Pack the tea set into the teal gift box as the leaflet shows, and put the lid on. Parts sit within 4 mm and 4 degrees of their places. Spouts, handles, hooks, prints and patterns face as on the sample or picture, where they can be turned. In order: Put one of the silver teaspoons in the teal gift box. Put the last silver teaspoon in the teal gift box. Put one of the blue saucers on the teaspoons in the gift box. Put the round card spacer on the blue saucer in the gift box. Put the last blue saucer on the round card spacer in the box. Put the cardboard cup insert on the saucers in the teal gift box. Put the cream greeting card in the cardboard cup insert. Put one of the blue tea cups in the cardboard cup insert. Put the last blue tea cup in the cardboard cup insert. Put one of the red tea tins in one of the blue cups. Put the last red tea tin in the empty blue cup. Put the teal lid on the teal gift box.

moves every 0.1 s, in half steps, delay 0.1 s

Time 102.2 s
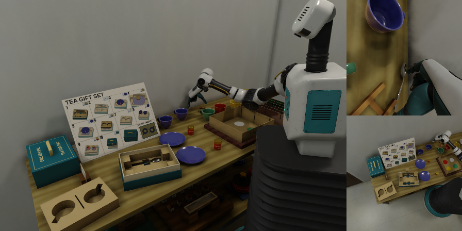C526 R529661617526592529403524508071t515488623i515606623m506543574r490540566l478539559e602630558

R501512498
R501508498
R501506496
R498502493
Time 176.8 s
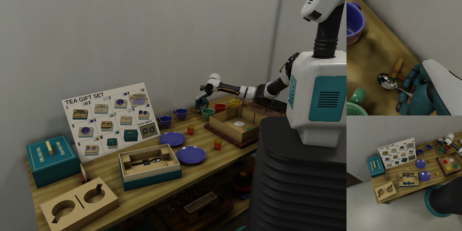C526 R538669609512598482427521565005t518531606i518560608m506544568r490541560l478541555e616623557

Rm500499505r500499503l500500502
Rr500500502
Rm500499503r500500502
R501494498m500500502l501498503
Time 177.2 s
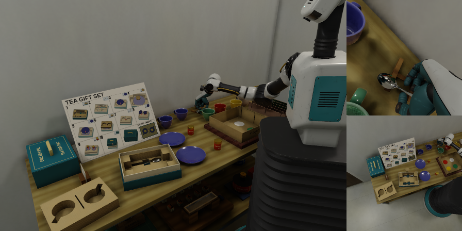C526 R538669609512598482427521565006t518532606i518563608m506543573r490540565l478541557e616624557

R501492498
R501484498l500499501
R503474497
R497462495499496498500
R492454491498490491500l501500500
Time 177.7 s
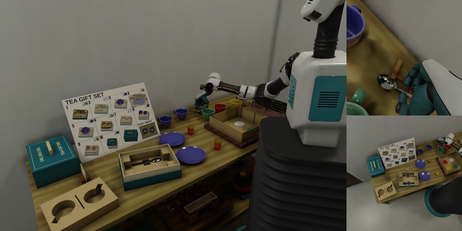C526 R538667609512598482427521565006t518532606i518563608m506543574r490540566l478539559e617623557

R485450487498486485500
R482450484499484483500
R485460487498486487500
R495476494
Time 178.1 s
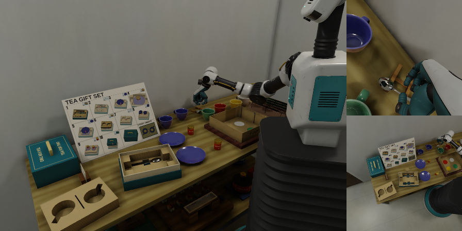C526 R535658607522596482424528558006t518532606i518563608m506543574r490540566l479539559e608621557

R501490496
hold
hold
hold
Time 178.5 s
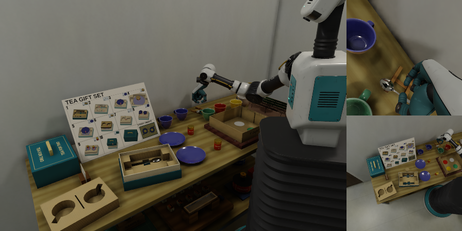C526 R534656607525595482423531556006t518532606i518563608m506543574r490540566l479539559e605620557

Rt500497504i499503505m500500504
Rt500486514i498517515m499505522
Rt500472518i500531517m497528544
Rt498464511i506536509m499552543
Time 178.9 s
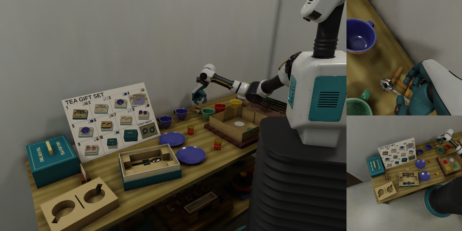C526 R534656607525595482423531556022t518522617i516575620m506545590r490540566l479539559e605620557

Rt499474503i506521502m500554525
Rt498486498i505510498m503533505
Rt499493499m502515500
Rt499496499
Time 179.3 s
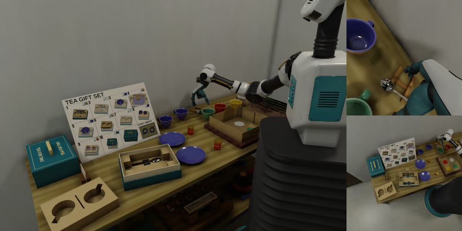C526 R534656607525595482423531556096t516491624i523604625m506602625r490540566l479539559e605620557

Ri501501500m500503500
hold
hold
hold
R499496498499498498500t500515502i500491501m500491500
